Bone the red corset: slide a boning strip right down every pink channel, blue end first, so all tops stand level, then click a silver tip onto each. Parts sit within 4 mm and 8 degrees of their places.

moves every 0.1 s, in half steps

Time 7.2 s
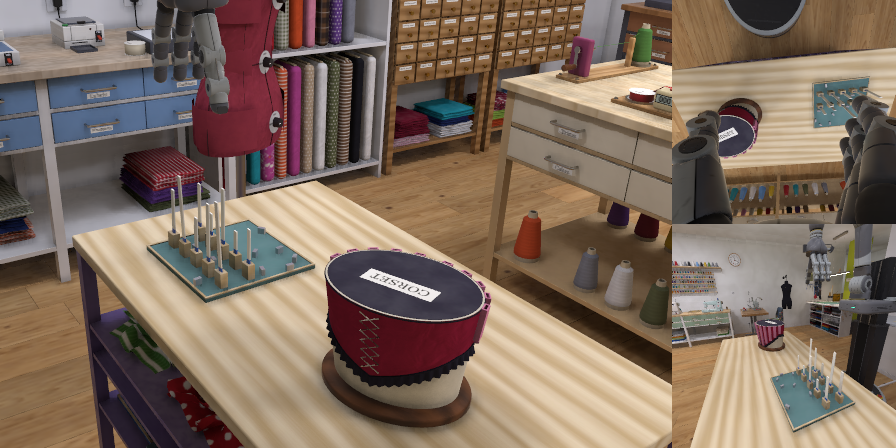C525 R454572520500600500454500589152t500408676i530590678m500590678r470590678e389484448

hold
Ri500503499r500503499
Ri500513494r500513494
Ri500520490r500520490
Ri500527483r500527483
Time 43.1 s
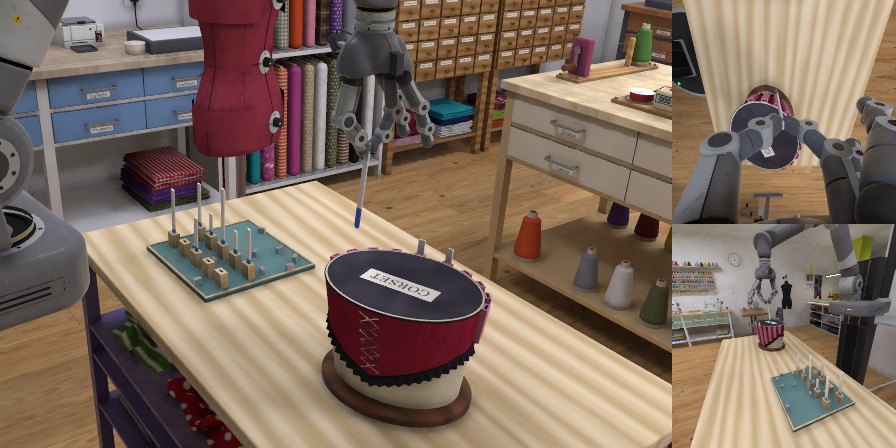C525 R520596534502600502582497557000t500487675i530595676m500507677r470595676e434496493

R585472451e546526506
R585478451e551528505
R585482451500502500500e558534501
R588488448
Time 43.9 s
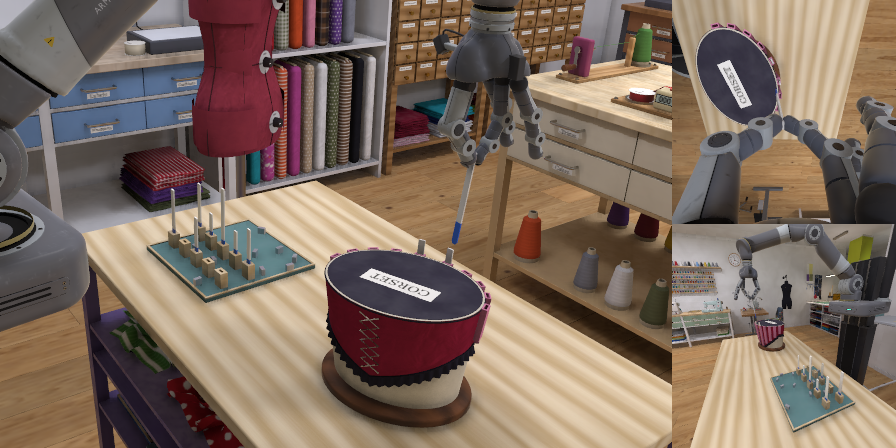C525 R557593512499600502584500555000t500487675i530595676m500507677r470595676e461514491

R530540480500500500500
R507530493
R499514499
hold
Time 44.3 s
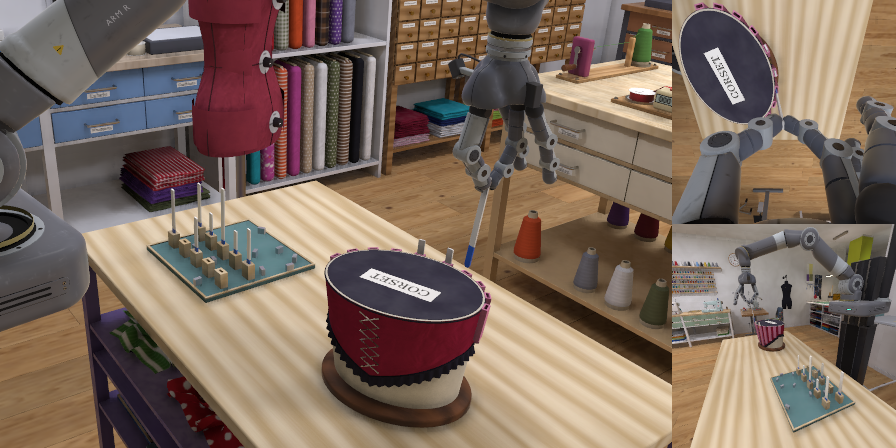C525 R561600509499600502584500555000t500487675i530595676m500507677r470595676e465518490

R500500500
hold
hold
R499502501499500499500
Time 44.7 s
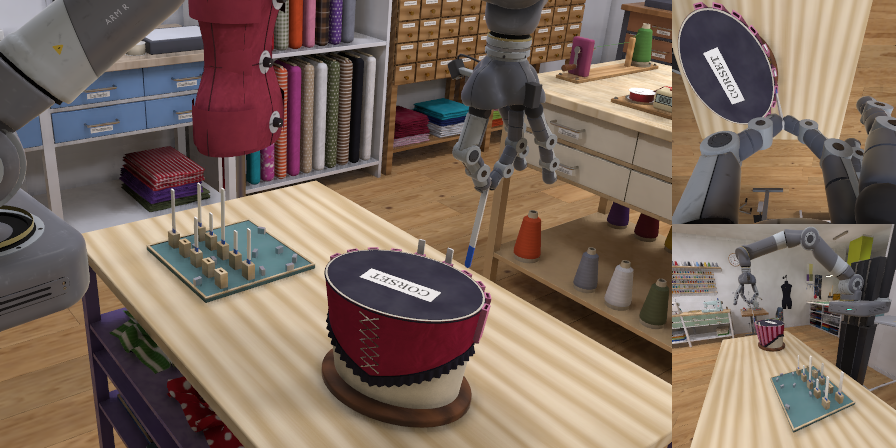C525 R561600509499600501584500555000t500487675i530595676m500507677r470595676e465518490

R501506501
R501508501
R500510500
R499510501
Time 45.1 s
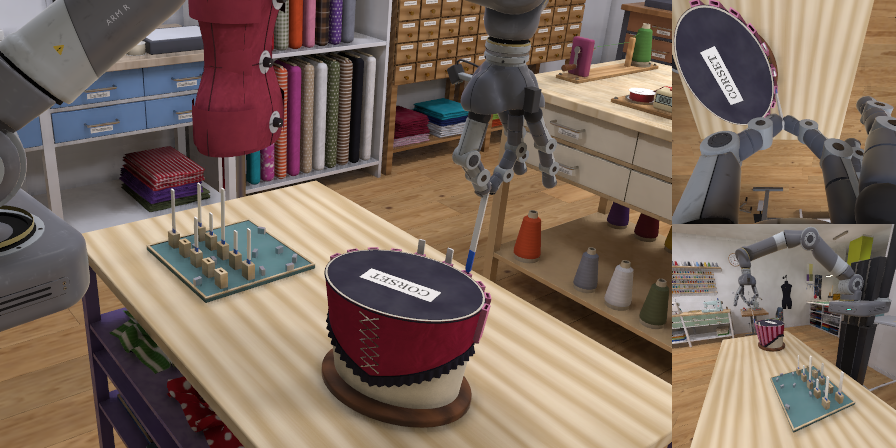C525 R561602509500600501584500555000t500487675i530595676m500507677r470595676e465518491

R499510501
R499510501
R499508499
R499504499
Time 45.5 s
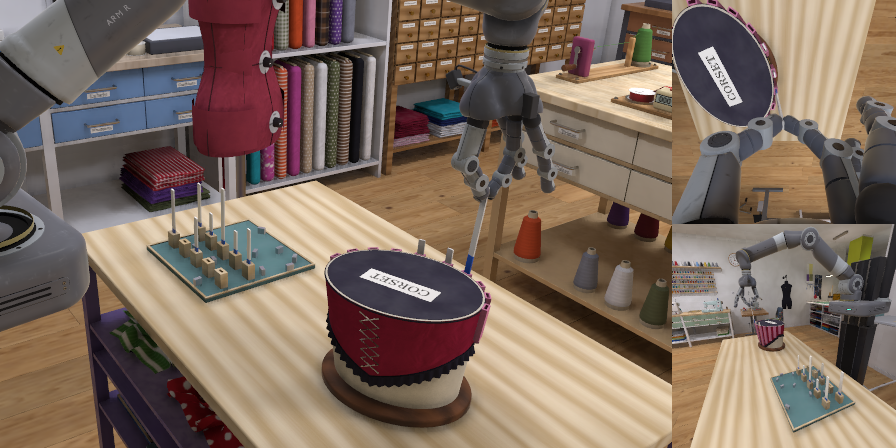C525 R561604509500600501584500555000t500487675i530595676m500507677r470595676e465518491

hold
hold
R497512500
R496528498
R494552497
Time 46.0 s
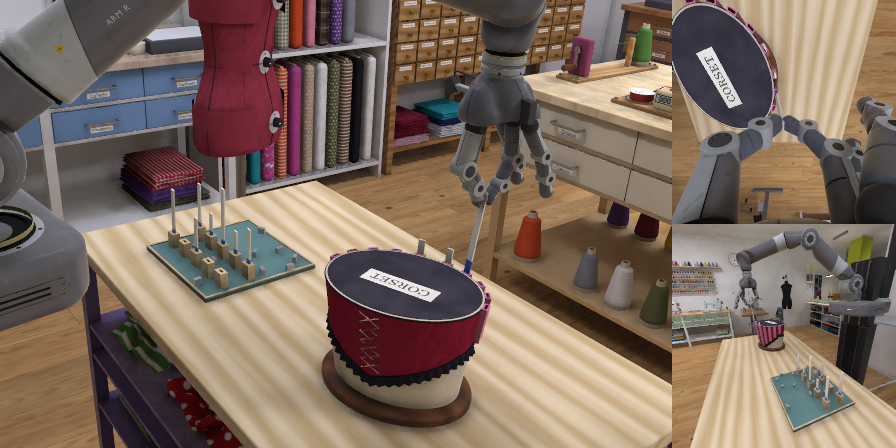C525 R560607509500600501584500555000t500487675i530595676m500507677r470595676e465518491

R493572496
R492584497
R492582494
R492570494
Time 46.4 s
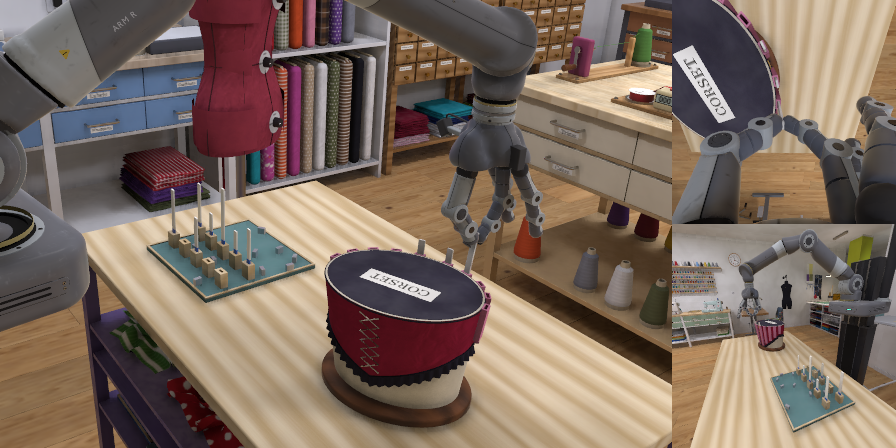C525 R559624508499600501584500555000t500487675i530595676m500507677r470595676e467522492

R494554497
R496534498
R497518500
R499508499
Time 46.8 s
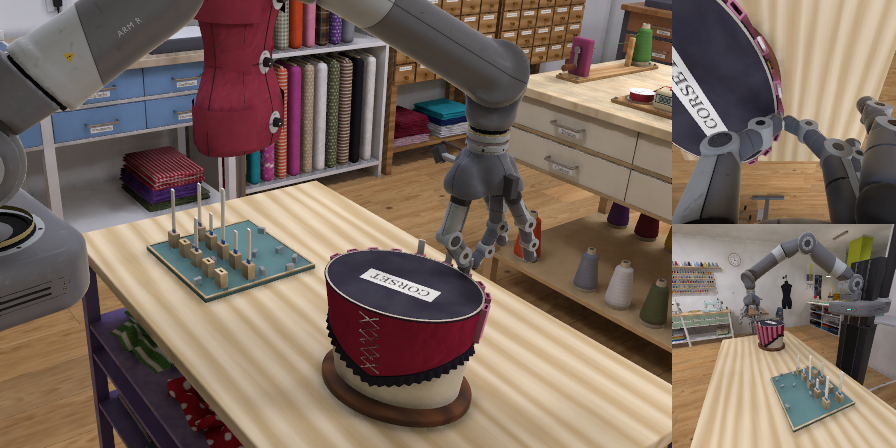C525 R558633508500600501584500555000t500487675i530595676m500507677r470595676e468524493

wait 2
Rt500515493m500474486
R500500500t500505498m500491496
R500498500t500499500m500501500
R500496500t500498500m500502500
R501488501t500497500m500503500
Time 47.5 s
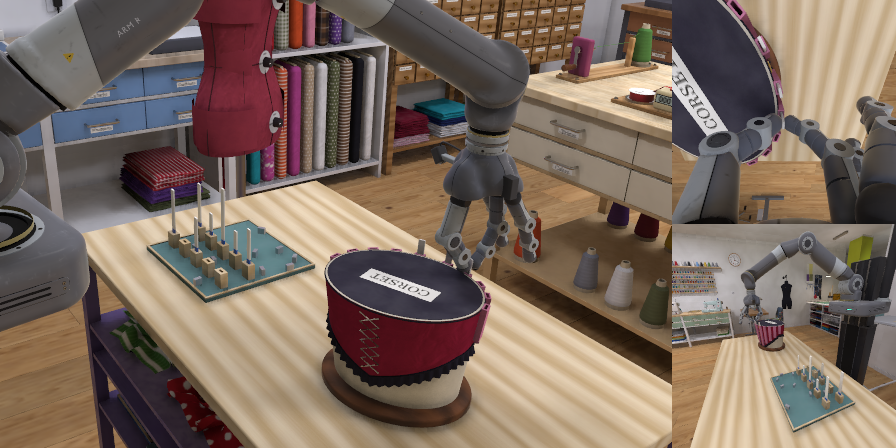C525 R558632507500600501584500555001t500485675i530595676m500509678r470595676e468523493

R500474503t500496500m500503500
R487462515t500487500i500515492m500515499r500514492
R471458530t500485501i500519489m500517500r500517491
R446472548499498499500t500489500i500518489r500517490
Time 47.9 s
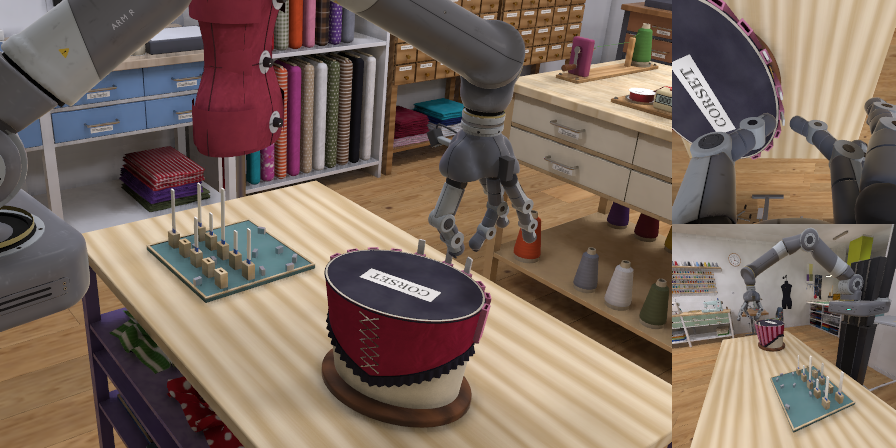C525 R555625511500600501584499555022t500475675i530606671m500521677r470606671e464519494

R429490558t500495500i500515489r500516489
R421502565501498499500t500498500i500512491r500512491e445464529
R421504565i500508493r500509492
R420506564i500504496
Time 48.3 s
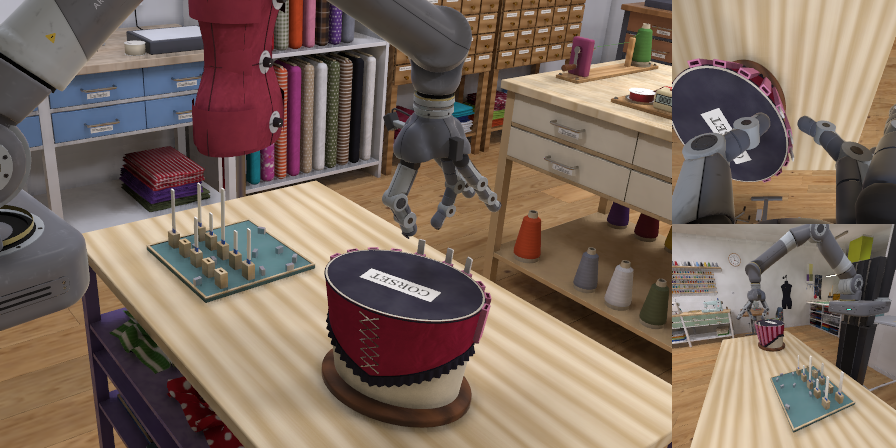C525 R538625525502600502583498556034t500470676i530624658m500528678r470622660e453511499

R420508564500498500500i500501499
R420508564i500503497
R420506564i500503497r500501499
R420508564500498500500i500505496
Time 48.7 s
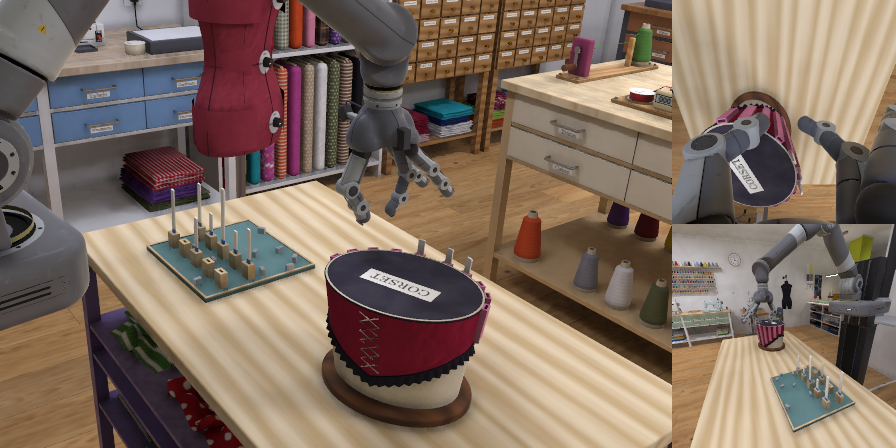C525 R521626539502600502582497557034t500470676i530620661m500528678r470624657e442506504

R421508565501498499500i500503497
R420508564
R421506562i500505496
R420508564500498500500i500503497
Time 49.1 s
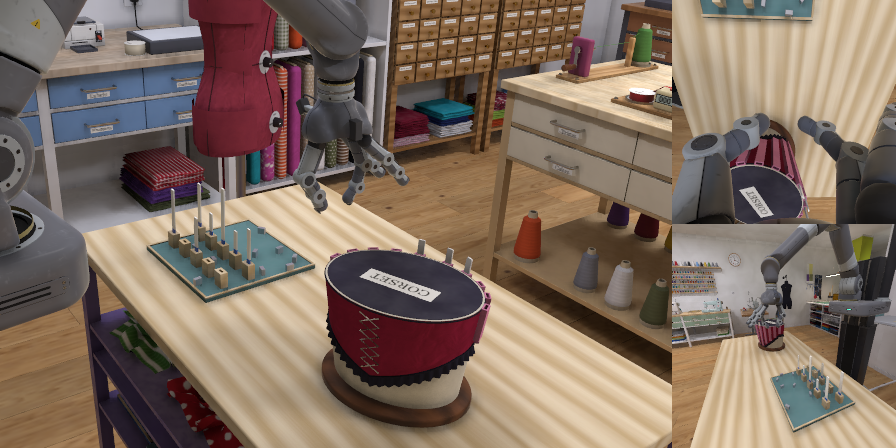C525 R503628553503600502582496557034t500470676i530620661m500528678r470624657e433503507

R420508564501498499500
R420508564i500505496
R420506564i500505496
R420508564500498500500
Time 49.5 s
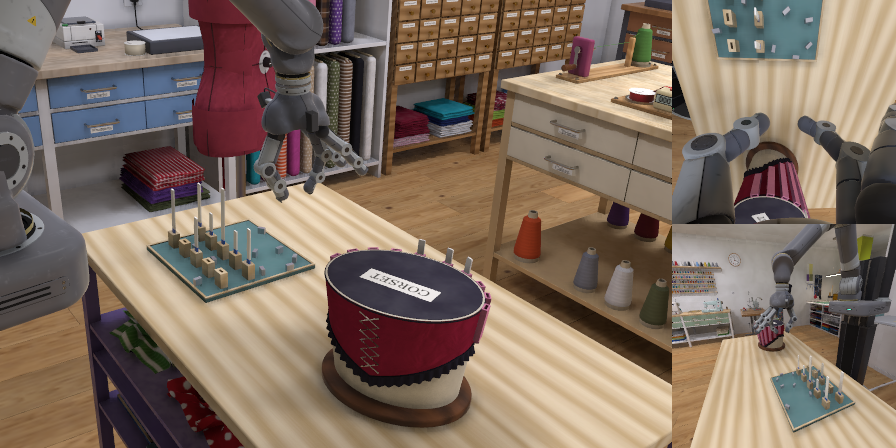C525 R486630568504600503582495558034t500470676i530622659m500528678r470624657e424503512

R421508565
R421508565501498499500
R421508562e457508527
R421510562501498499500
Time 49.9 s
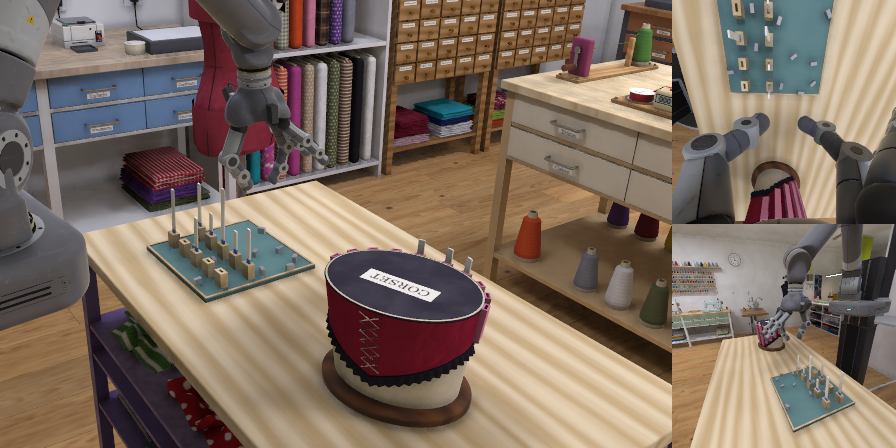C525 R468632582505600503581494559034t500470676i530624657m500528678r470624657e416504518

R421512562501498499500
R426516558501498499500
R437520550
R459520533
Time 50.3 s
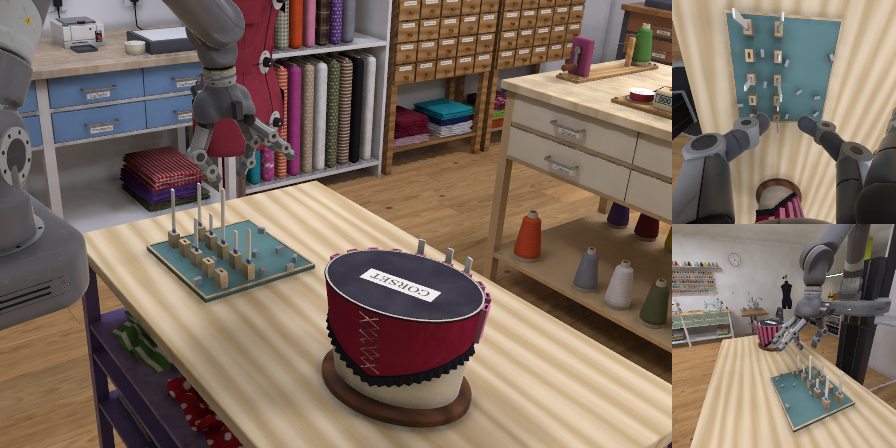C525 R453635595506600504580493560034t500470676i530624657m500528678r470624657e408508524

R483520514
R497512503
R500504500
hold
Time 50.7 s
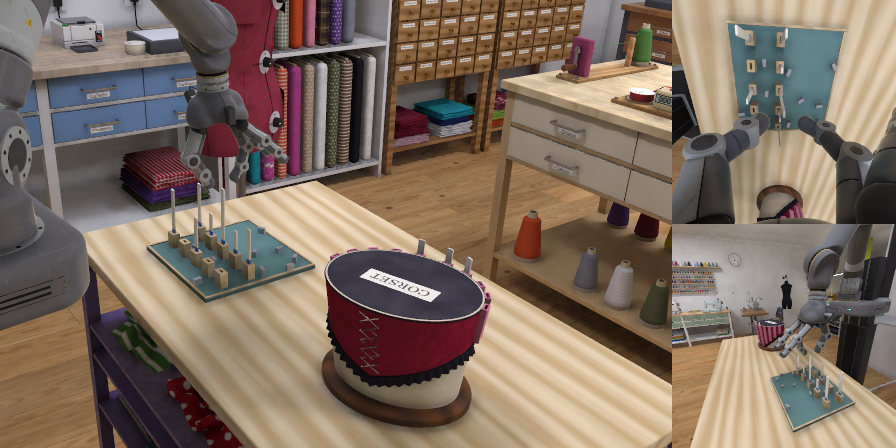C525 R450638597506600504580493560034t500470676i530624657m500528678r470624657e408510526

hold
R501506499t500503500m500496500
R500514500t500504500m500495500
R500522500t500504500m500495500
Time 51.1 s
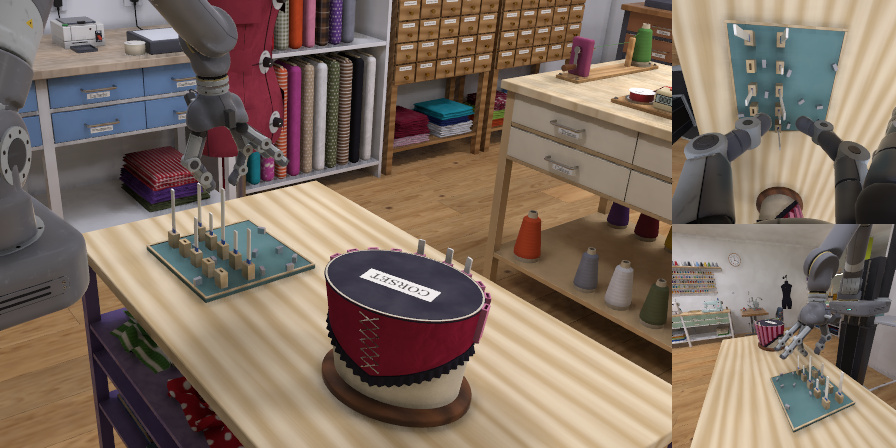C525 R450640597506600504580493560028t500473676i530624657m500524678r470624657e408510526

R500526500t500504500m500495500
R500524500t500504500m500495500
R500516500t500504500m500495500
R500508500t500504500m500495500
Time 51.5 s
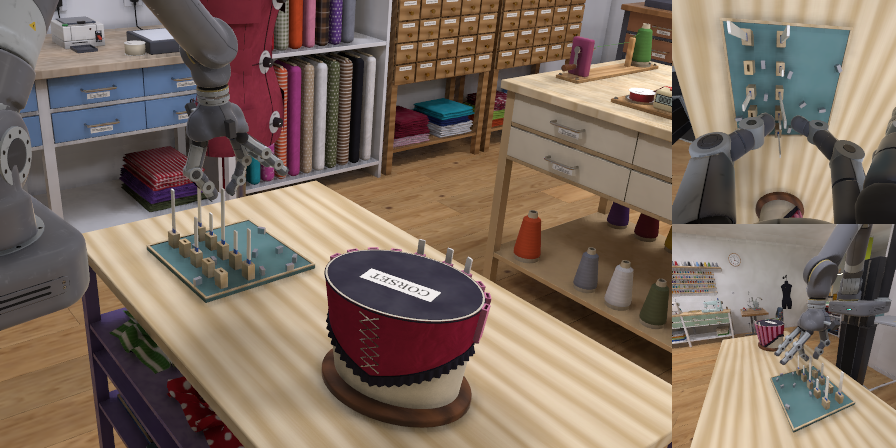C525 R450645597506600504580493560018t500477675i530624657m500518678r470624657e409512529

Rt500504500m500495500
Rt500504500m500495500
Rt500504500m500495500
Rt500504501m500495500
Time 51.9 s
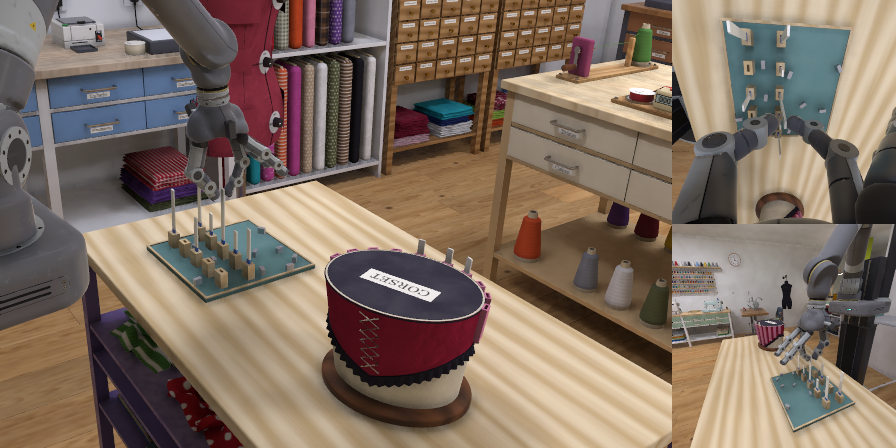C525 R450645597506600504580493560008t500482675i530624657m500513678r470624657e409513529

Rt500504501m500495500
Rt500504500m500495500
Rt500506500
Rt500503500m500499500
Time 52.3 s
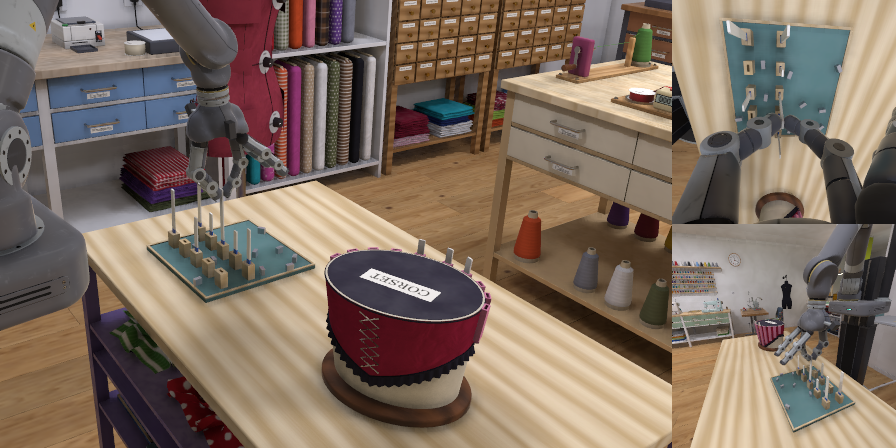C525 R450645597506600504580493560000t500486676i530624657m500509679r470624657e409513529

R500496500t500508496i500499501m500487493r500497503
R499482499t500516492i500495504m500473485r500495504
R499466499t500522488i500492507m500465478r500493506
R500456500i500493506m500466480r500492506
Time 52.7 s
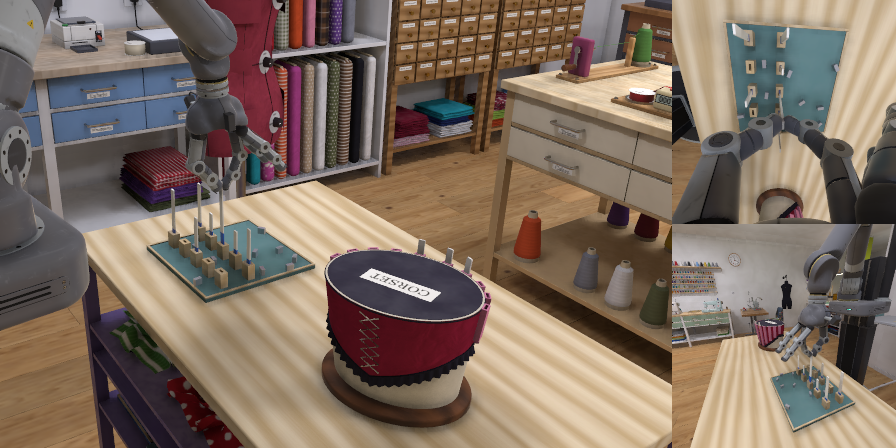C525 R450640597506600504580493560000t500487675i530619662m500507677r470619662e408511527

R500458500i500492506r500492506
R500476500i500491506r500492506
Ri500493505r500492505
Ri500492505r500492505
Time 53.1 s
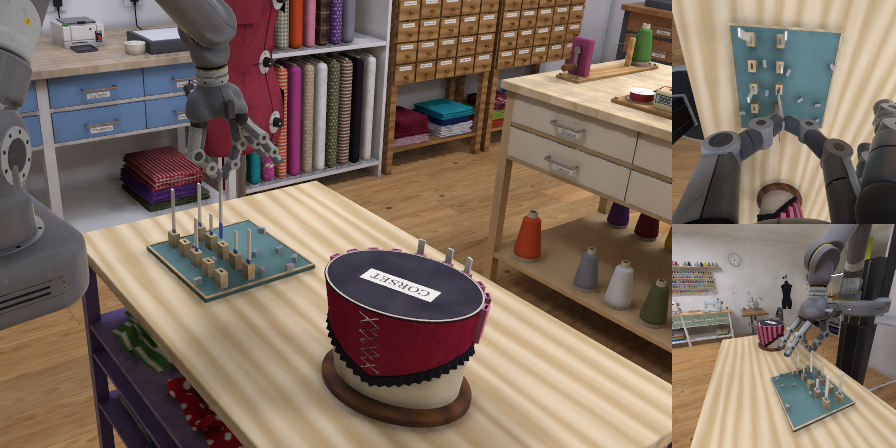C525 R450635597506600504580493560000t500488675i530610669m500507677r470609669e407508524

Ri500492505r500492505
R501498499i500495503r500492505
R503486497500498500500i500496502r500492504
R507474493500496500500r500493504
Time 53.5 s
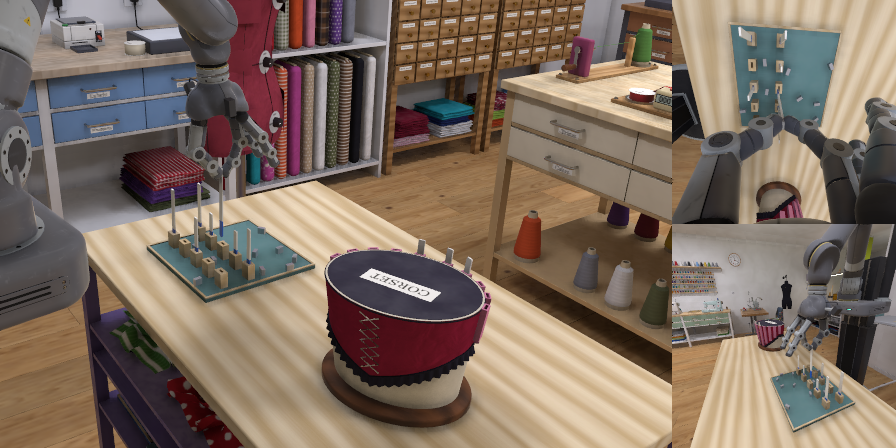C525 R451633597506600504579493560000t500488675i530602673m500507677r470599674e407508524

R523458481500492500500i500497501r500494503
R542446466499488501500i500497502
R560442453499482501500i500496502
R568446444499478501500
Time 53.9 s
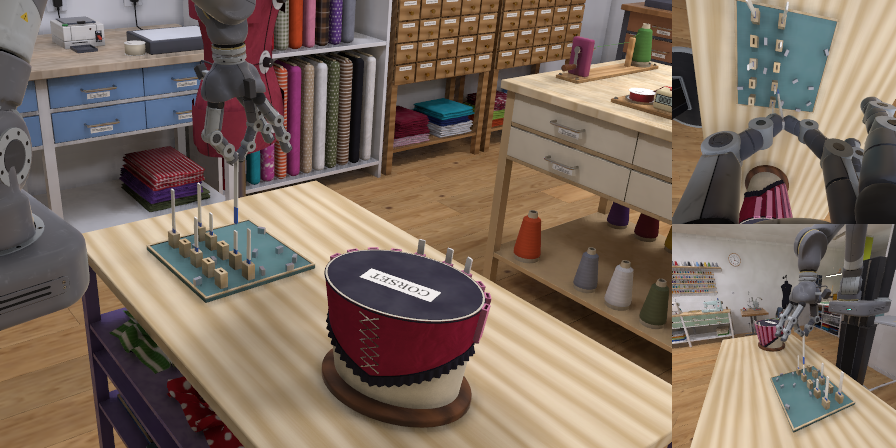C525 R461622589505600504572493569000t500488675i530598675m500507677r470595676e411502516

R573454440497478503500i500499500
R574458439496482501500i500499500
R576462438497482500500
R576462438499482501500i500497501
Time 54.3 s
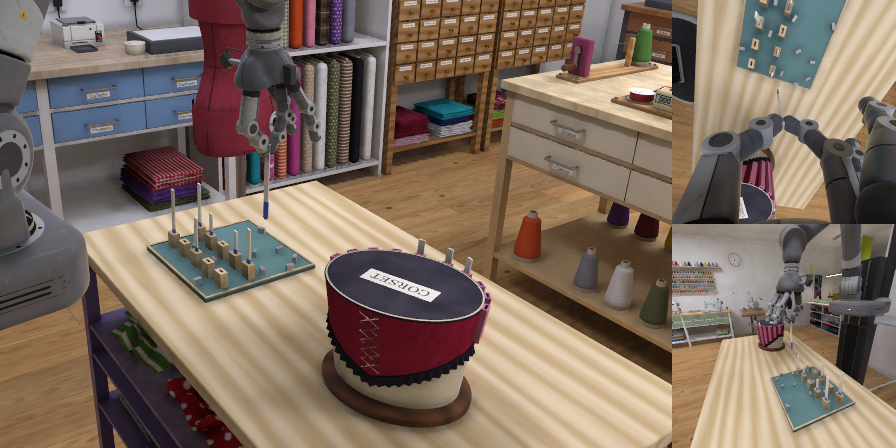C525 R477613575503600504561495579000t500488675i530596676m500507677r470595676e418497507

R577462436497484500500
R577462439497484500500
R576462440497482500500
R577462439497482500500
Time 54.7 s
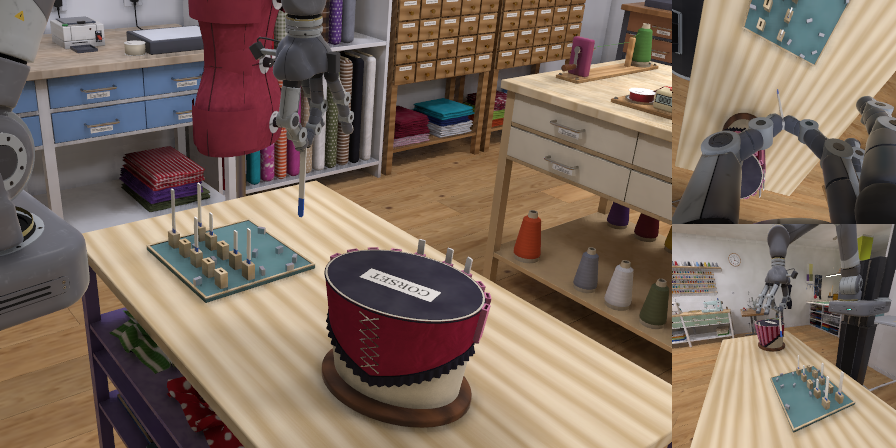C525 R494604561503600503549496587000t500488675i530594676m500507677r470595676e423495500

R577466436496482501500e525502485
R577470436496480501500e527506488
R579472438497482500500e532506487
R580474436499484501500e534508487
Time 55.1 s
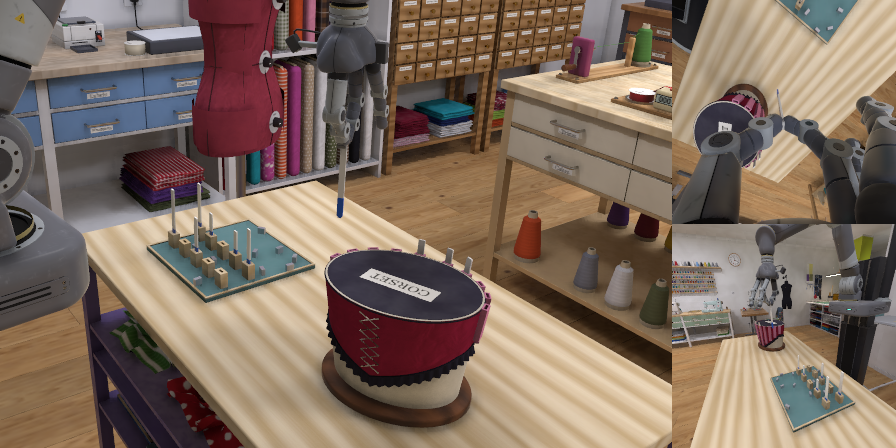C525 R511597547502600501537498593000t500488675i530594676m500507677r470595676e430496496

R580482433499484501500
R580492436499484499500
R576504440499484499500
R564512446497484500500
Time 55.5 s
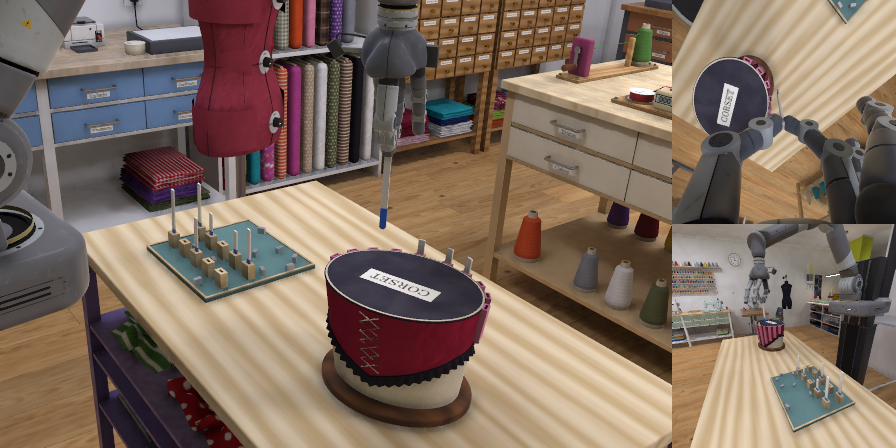C525 R527596532501600501524499597000t500488675i530594676m500507677r470595676e439499494

R539520463497488500500
R518522484
R503514494
hold
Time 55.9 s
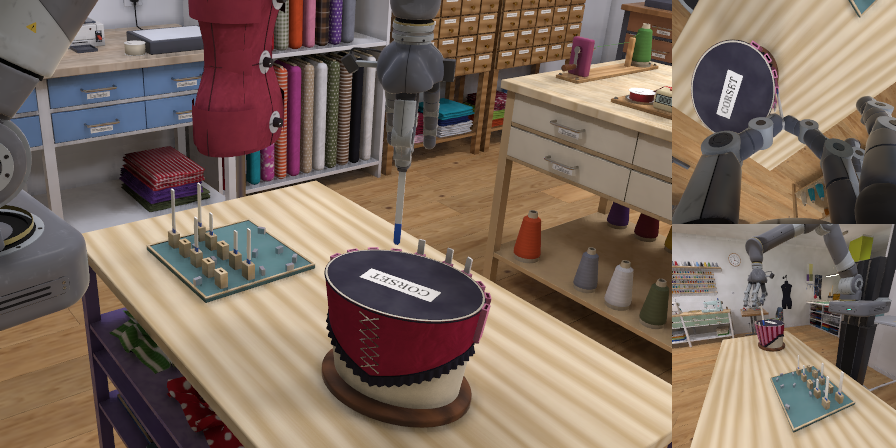C525 R531600529501600500521500598000t500488675i530594676m500507677r470595676e443501493

hold
hold
hold
R500504503499498499500
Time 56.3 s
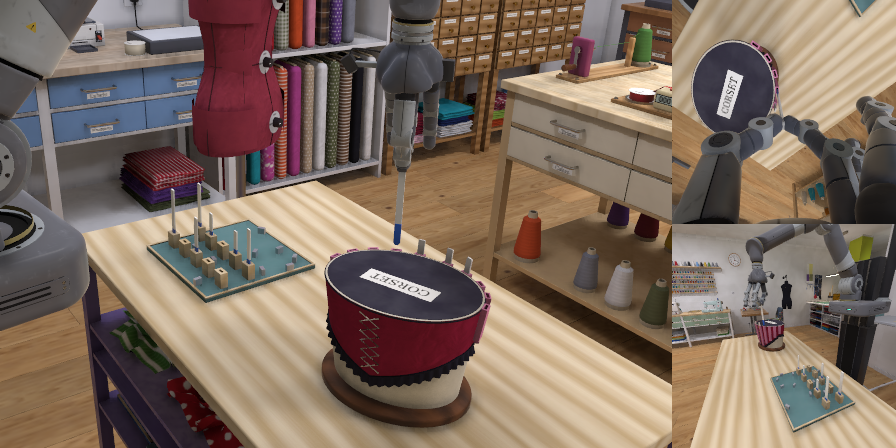C525 R531600529501600500521500598000t500488675i530594676m500507677r470595676e443501493

R500508503497498500500
R500510503497500500500
R501510501
R500510497
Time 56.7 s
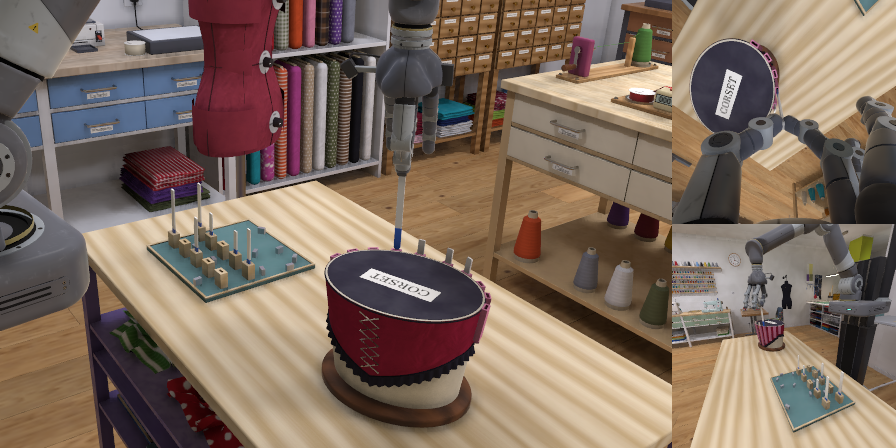C525 R531602529501600498520502598000t500488675i530594676m500507677r470595676e444502494

R500508497
R499508499
R500506500
hold
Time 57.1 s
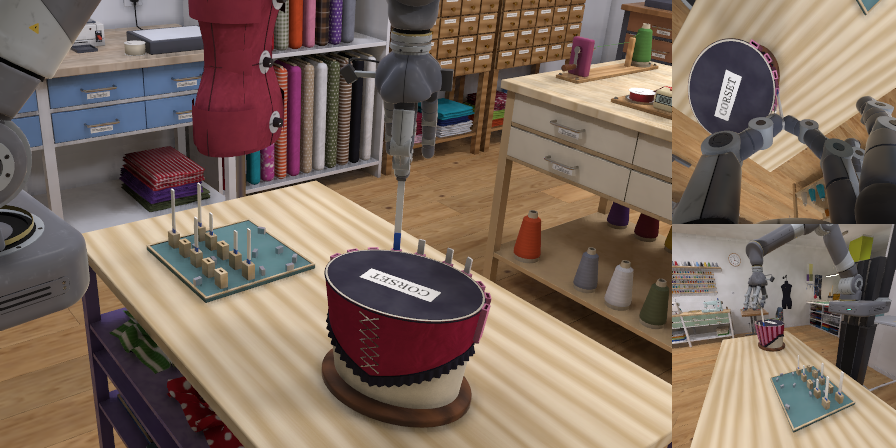C525 R531604529501600498520502598000t500488675i530594676m500507677r470595676e444502495

hold
hold
R500512497
R499528496
R500552494
